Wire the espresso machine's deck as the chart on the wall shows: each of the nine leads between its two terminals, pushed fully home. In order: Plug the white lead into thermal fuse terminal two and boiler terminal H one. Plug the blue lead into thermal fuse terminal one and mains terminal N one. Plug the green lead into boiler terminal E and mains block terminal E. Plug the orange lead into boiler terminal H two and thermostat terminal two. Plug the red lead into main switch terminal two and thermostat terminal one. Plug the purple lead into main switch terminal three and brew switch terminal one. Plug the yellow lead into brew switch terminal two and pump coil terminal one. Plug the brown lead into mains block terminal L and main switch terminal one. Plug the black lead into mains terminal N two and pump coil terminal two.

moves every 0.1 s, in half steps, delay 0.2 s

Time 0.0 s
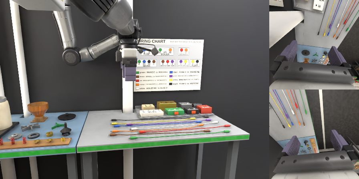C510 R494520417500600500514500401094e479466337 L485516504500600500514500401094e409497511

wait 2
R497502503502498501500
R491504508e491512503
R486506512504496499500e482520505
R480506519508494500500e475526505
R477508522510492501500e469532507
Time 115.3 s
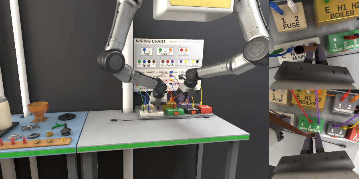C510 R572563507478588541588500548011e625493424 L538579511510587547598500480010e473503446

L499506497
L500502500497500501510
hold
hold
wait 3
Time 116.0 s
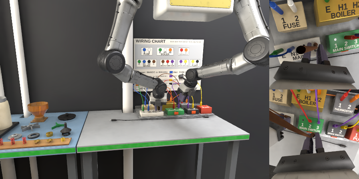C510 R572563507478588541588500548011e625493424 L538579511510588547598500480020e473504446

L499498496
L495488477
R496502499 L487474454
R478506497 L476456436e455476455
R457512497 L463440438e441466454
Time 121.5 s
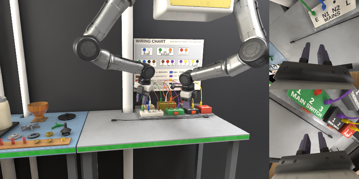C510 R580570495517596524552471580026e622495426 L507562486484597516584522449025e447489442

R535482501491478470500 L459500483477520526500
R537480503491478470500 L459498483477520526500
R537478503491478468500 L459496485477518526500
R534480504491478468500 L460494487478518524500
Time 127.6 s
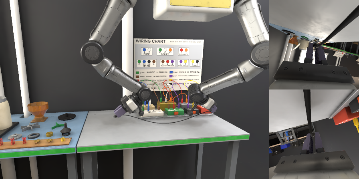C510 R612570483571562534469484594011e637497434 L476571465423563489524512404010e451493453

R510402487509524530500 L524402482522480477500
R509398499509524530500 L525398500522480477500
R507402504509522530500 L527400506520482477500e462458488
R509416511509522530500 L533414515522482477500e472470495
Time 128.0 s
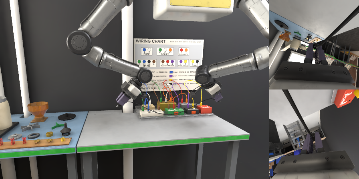C510 R614549477558577526493472596011e648484419 L482549458438578490542522412010e438481442

R512434521510524528500 L540430525522480476500
R514454529509524530500 L547452536522480476500
R513472538509522530500 L551470543522480476500
R517488545509522530500 L557486553522480476500
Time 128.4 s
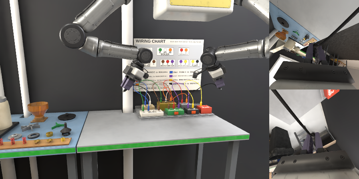C510 R616535480547585523513468594011e652479415 L488535461452587494556526421010e434477441

R518498550509522530500 L558496556522482477500
R519502554509522530500 L557502560522484477500
R518500556509522530500 L555502559520484477500
R515498559509522530500 L554500561520482477500
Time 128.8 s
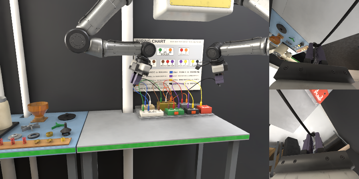C510 R619533489530593523535467588011e657477417 L500533472467594503570527434010e438481442

R515498559509522530500 L552496560519482479500
R517496560509522530500 L552494560519484479500
R518494558509522530500 L552496562520484477500e528526519
R514500557509522530500 L552508560522482477500e528524517
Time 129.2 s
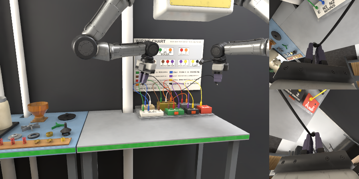C510 R623533502513596526556472578011e660479421 L511532485481597514582523448010e444487445

R511514554508522530500 L551522558522480476500
R504538541508522530500 L546546548522482476500
R497560529509522530500 L539572535522482477500
R490580512508520528500 L529592520519484479500
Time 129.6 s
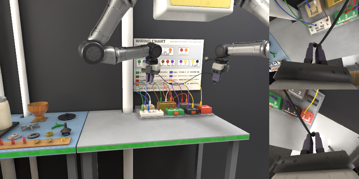C510 R625534514497595531573481566011e662482426 L522535497495596527591515462010e451493448

R485592502507518523500 L525602508517486480500
R480598496508516521500 L518606502516488482500e524510478
R481600494506514521500 L516606501515488486500e530514484
R487594502504510514500 L510598509510492488500
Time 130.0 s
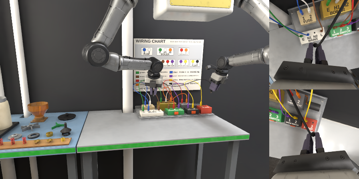C510 R623551516483591538584493554011e657484425 L529554502505592540597505475010e456496444

R491580516502506507500 L504584520506496494500
R490552532501502504500 L495552536
R491522543 L493522542
R496504532 L495504530
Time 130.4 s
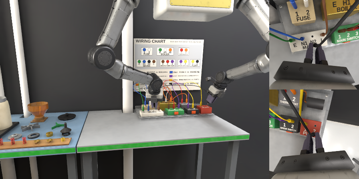C510 R620570518478588541588500548011e652489429 L530574505509588546598500480010e463499443

hold
hold
hold
L499500502
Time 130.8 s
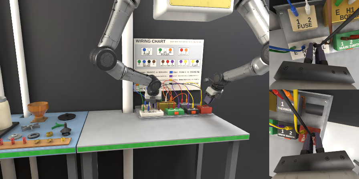C510 R620571523477588541588500548011e651493435 L530575510509588546598500480010e464500447

hold
hold
hold
R501498496
R504496495
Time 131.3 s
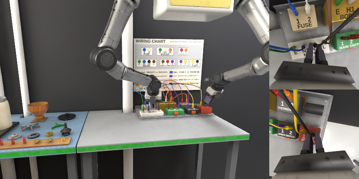C510 R620571523477588541588500548011e651493435 L530575510509588546598500480010e464500447

R504500495 L499506497
R501506498 L499512497
R499510497 L498516499
R501512498 L501514498
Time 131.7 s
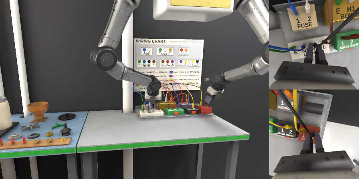C510 R620571523477588541588500548011e652492434 L529576510509588546598501480010e464500447

R501514498 L499514497
R502518494 L499516496
R503522490 L497518495
R504524489 L498518493
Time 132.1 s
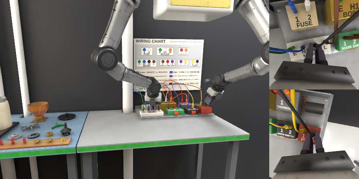C510 R620572523476587543588500548011e652492434 L529578510509588547598500480010e465500446

hold
L497510495
hold
hold
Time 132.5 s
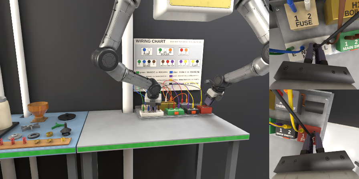C510 R620574522476587543588500548011e652492434 L529579510510587548598500480010e466501446

hold
R501500496
R501488498
R499484502
hold
R501498498
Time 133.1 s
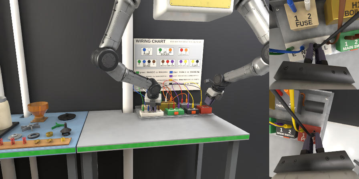C510 R620572522477588541588500548011e652493434 L529579510510587548598500480010e466501446

hold
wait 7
R501506498
R503510499
R501512498
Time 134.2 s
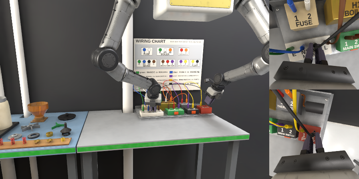C510 R620572522477588541588500548011e652492434 L529579510510587547598500480010e466501446

R501514496
R500514494
R502518492
R501522490
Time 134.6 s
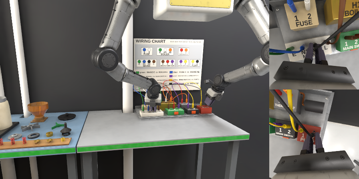C510 R620574522477588542588500548011e652493435 L529579510510587547598500480010e466501446

R501524490
R501524490
hold
hold
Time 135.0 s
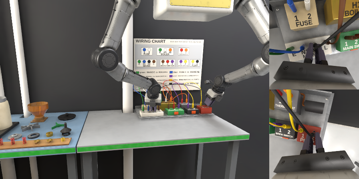C510 R620574522476587544588500548011e652493435 L529579510509588547598500480010e466501446

hold
hold
R502518494
R501518498
hold
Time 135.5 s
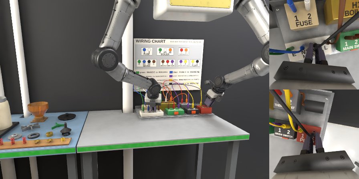C510 R620575522476587544588500548011e652493435 L529579510509588547598500480010e466501446

R501520496
hold
R502518492
R505516489488500492500
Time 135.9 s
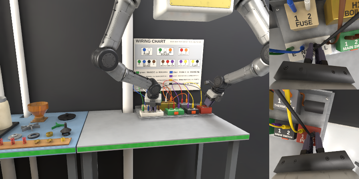C510 R620575523476587543588500548011e652493435 L529579510510588547598500480010e466501446

R507514485481500488500
R507514485475502486500
R507514485476502488500
R506514487482500490500
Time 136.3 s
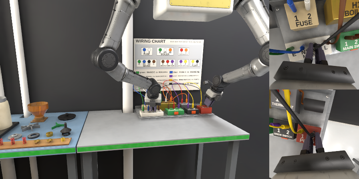C510 R620575523480590538588500548011e651494436 L529579510510588547598500480010e466501446

R504514489
hold
hold
hold
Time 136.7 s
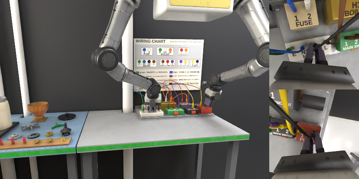C510 R620575522483594531588500548011e649495438 L529579510510588547598500480010e466501446

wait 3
R505514489
R506518487
R507520485
hold
R504520487
hold
hold
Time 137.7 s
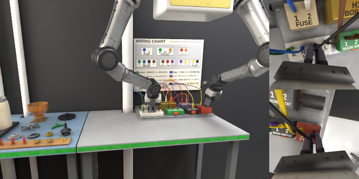C510 R620575522483593531588500548011e649495437 L529579510510588547598500480010e466501446

hold
hold
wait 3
R501504496491500495500
R499492502485500493500
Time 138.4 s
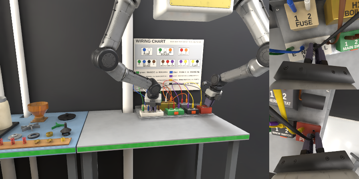C510 R620575522483593531588500548011e649495437 L529579510510588547598500480010e466501446

R498490508482500490500e483514520
R496490511484500491500
R496496507
hold
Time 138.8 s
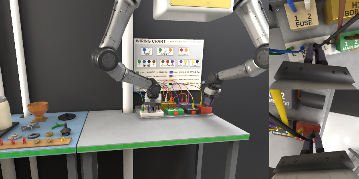C510 R620574523488597522588500548011e648497440 L529579510510588547598500480010e466501446

hold
hold
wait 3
R501506496
R501510496
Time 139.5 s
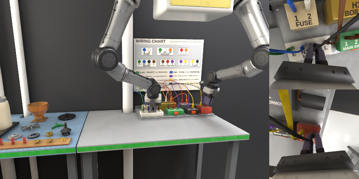C510 R619574523489597520588500548011e646498442 L529579510510588547598500480010e466501446

R499512496
R499512496
R500512494
R500514492498500499500
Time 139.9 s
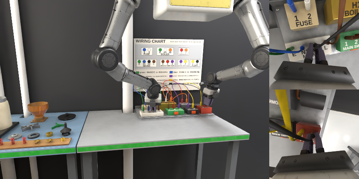C510 R620575523489597520588500548011e646498442 L529579510510588547598500480010e466501446

hold
hold
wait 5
R502510486
R505512483
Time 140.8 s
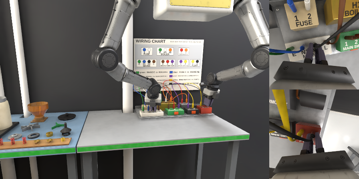C510 R620576523489597521588499548011e646498441 L529579510509588547598500480010e466501446

R506516481
R507518479
R504518480
R504516480492500498500
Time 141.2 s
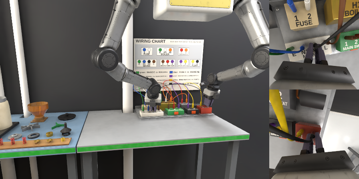C510 R620576523489597522588499548011e646498441 L529579510510588547598500480010e466501446

R503514482485500493500
R503510482480500492500
R503508484483500493500
hold
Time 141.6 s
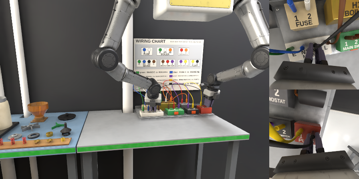C510 R620577522491598518588499547011e646498441 L529579510510588547598500480010e466501446

R502510486
hold
R502508486
hold
